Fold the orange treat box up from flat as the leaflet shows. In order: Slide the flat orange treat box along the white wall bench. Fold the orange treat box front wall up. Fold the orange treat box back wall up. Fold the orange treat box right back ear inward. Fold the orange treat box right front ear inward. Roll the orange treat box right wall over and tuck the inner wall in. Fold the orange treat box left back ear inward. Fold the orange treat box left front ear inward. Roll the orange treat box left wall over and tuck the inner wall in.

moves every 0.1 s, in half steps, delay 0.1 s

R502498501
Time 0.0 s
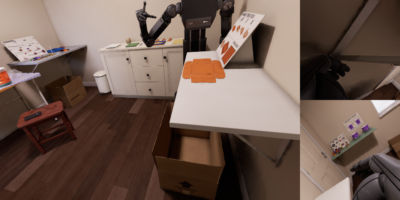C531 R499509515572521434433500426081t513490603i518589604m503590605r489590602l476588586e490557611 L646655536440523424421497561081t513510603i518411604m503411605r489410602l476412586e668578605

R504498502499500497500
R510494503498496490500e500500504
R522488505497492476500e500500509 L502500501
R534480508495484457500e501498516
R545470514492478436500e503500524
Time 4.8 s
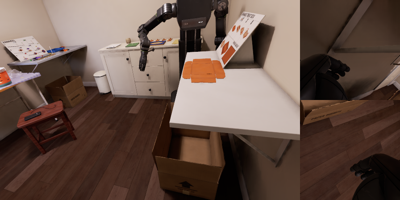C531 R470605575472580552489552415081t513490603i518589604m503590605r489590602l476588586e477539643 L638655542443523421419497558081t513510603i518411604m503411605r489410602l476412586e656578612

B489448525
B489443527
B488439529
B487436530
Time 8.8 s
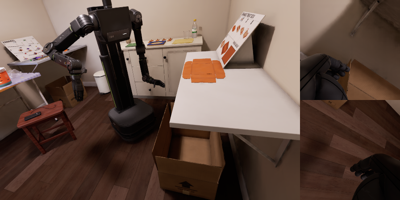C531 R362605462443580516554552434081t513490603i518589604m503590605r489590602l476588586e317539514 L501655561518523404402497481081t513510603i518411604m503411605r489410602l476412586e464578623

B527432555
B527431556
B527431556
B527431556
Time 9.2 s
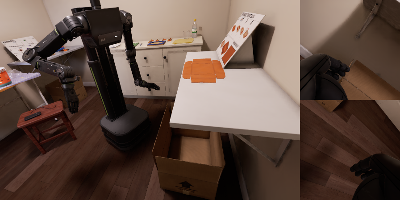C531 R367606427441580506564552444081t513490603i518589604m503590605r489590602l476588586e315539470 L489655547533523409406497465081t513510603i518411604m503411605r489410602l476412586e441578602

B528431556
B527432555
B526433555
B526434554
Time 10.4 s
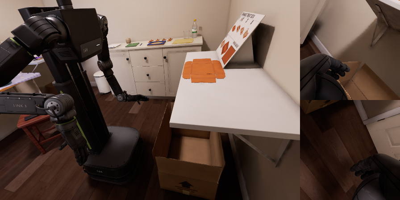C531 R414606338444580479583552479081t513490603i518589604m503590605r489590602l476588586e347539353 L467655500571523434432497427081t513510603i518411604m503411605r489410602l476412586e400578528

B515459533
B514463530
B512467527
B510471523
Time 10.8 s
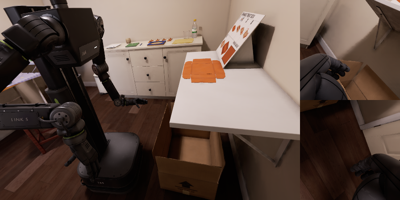C531 R429606322447580473585552487081t513490603i518589604m503590605r489590602l476588586e361539330 L466655489577523441440497420081t513510603i518411604m503411605r489410602l476412586e396578509

B508476519
B507481516
B505485512
B504490508
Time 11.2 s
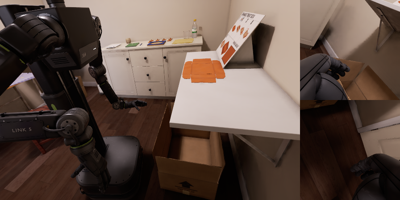C531 R439606313449580470585552493081t513490603i518589604m503590605r489590602l476588586e371539318 L465655482581524446445497416081t513510603i518411604m503411605r489410602l476412586e395578498

B502495504
hold
hold
hold
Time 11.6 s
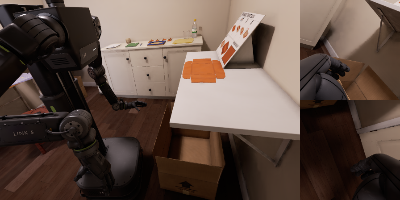C531 R442606311449580469585552494081t513490603i518589604m503590605r489590602l476588586e373539314 L465655481582524447446497416081t513510603i518411604m503411605r489410602l476412586e394578495

hold
hold
hold
Li501500500r500509501l500502501
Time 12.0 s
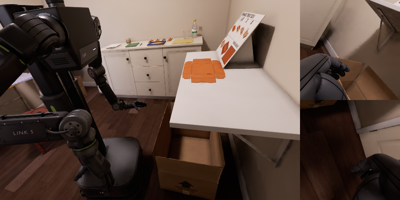C531 R441606311449580469585552494081t513490603i518589604m503590605r489590602l476588586e373539314 L465655481582524447446497416081t513510603i518411604m503411605r489410602l476412586e394578495

Lm501500500r500536496l502520506
Li502500500m502500500r502554473l505545497
Lr502545457l506552474
Lr502522461l504534460
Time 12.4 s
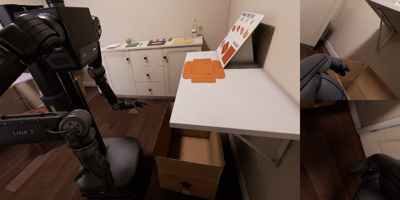C531 R441606311449580469585552494081t513490603i518589604m503590605r489590602l476588586e373539314 L465655481582523447446497416081t513510603i519411604m505411605r490456589l479445590e394578495

hold
Ll500501487
Lr500500498l501500498
Lr500500498l500500498
Ri501500500r500491501l500498501
Rm501500500r500464495l502480506
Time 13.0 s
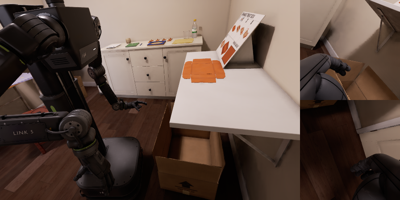C531 R441606311449580469585552494081t513490603i518589604m503590605r489590602l476588586e373539314 L465655481582523447446497416081t513511603i520411604m505411605r491467558l482468552e394578495

Ri502500500m502500500r502446473l505455497 Lr500500499
Rr502455456l506448474
Rr502479460l504466460 Lr500499499
hold
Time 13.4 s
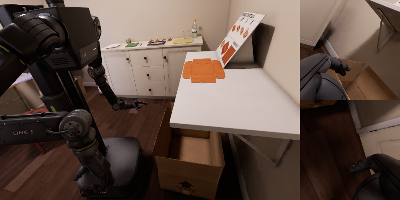C531 R441606311449580469585552494081t513490603i519589604m505590605r491537579l480544584e373539314 L465655481582523447446497416081t513511603i520411604m505411605r491467556l482467551e394578495

Rl500499487
Rr500500498l501500498
R520494501504502497500r500500498l500500498e516490486 L527490496504502500500
R548484502513504493500l501500498e542474465 L566474489511506501500
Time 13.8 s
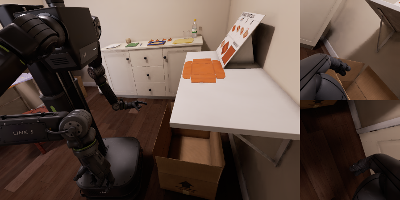C531 R441606311449580469585552494081t513489603i520589604m505590605r491534557l482532553e373539314 L465655481582523447446497416081t513511603i520411604m505411605r491466556l482467551e394578495

R574476504520504488500e563458451 L599454485520508501500
R589472507525504486500l500500499e568462454 L618438488527510500500
R593468511528502485500 L620426498531512500500
R593466516529498483500 L617414508537512498500
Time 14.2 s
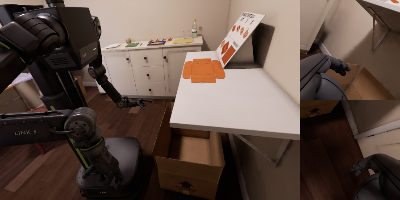C531 R449604312452584475587549496081t513489603i520589604m505590605r491534555l483532551e381534308 L475651479580527447444503417081t513511603i520411604m505411605r491466556l482467551e395578497

R590464521528496480500 L611406520539512497500
R590462525527492478500 L604398530544512497500
R588462531525490477500 L594396541547512497500
R587460532522488475500 L584394547548510497500
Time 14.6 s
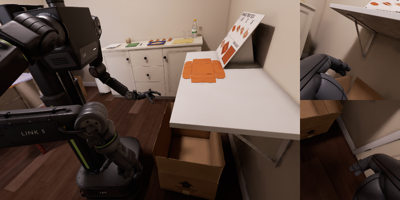C531 R466598315461592490592539505081t513489603i520589604m505590605r491534555l482532550e390532305 L496636480577539449439521424081t513511603i520411604m505411605r491466556l482467551e395577500

R585460536520486474500 L573396550550508498500
R583460540519484471500 L564396555549508500500
R580460541514484471500 L554396557551506501500
R579460544513484471500 L547394557550506503500
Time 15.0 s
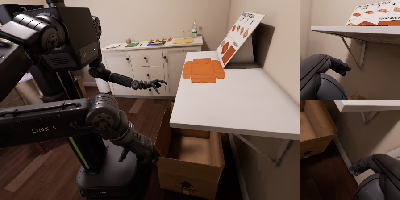C531 R480592321474597498595526515081t513489603i520589604m505590605r491534555l482532550e397532303 L509620488574551457435540436081t513511603i520411604m505411605r491466556l482467551e394577499

R579460547511484470500 L542394559550504503500
R579460549509484469500 L536396561549504505500
R578460550507484468500 L534396557549504505500
R575460551503484468500 L532398556550504507500
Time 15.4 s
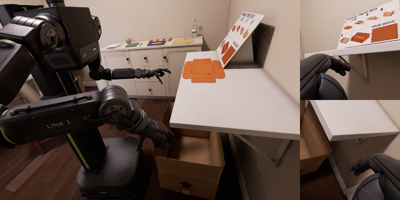C531 R493586327489599502596510525081t513489603i520589604m505590605r491534555l482532550e404535304 L516604497572563470432555452081t513511603i520411604m505411605r491466556l482467551e396579492

R573458555501486467500 L535398551549504509500e549508505
R571458558501486467500 L540400545548506511500e555502537
R570456562499486466500 L554404531545512514500e570496566
R568454561499486466500 L570408517542518514500
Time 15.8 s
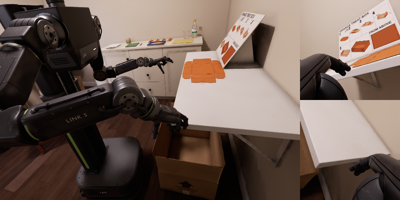C531 R506580335506600503594494532081t513489603i520589604m505590605r491534555l482532550e410540306 L522588505568572486428562470081t513511603i520411604m505411605r491466556l482467551e403580492

R565452562497486465500 L588416495537526516500
R561450562498488463500 L604424476530532515500
R558448563498488463500 L613434458525538517500
R555448564497488465500 L620444449521542517500
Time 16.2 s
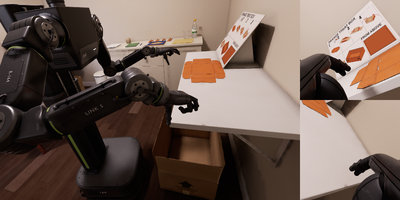C531 R517573344523597503589477539081t513489603i520589604m505590605r491534555l482532550e417547310 L535575506560579494420560493081t513511603i520411604m505411605r491466556l482467551e419578505

R543456553498490472500 L621456447518544518500
R525472535500494482500 L621470451517544520500e649420533
R510484516 L617478467516542522500
L615484486519538525500
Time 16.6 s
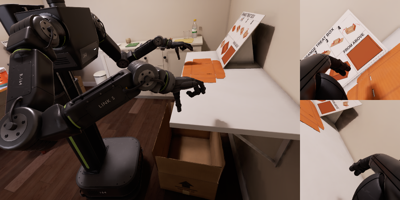C531 R525566353538592504582464544081t513489603i520589604m505590605r491534555l482532550e422551314 L554569498550586491416551518081t513511603i520411604m505411605r491466556l482467551e443567514

L592486499516530522500
hold
L525492504504508506500
R497498501
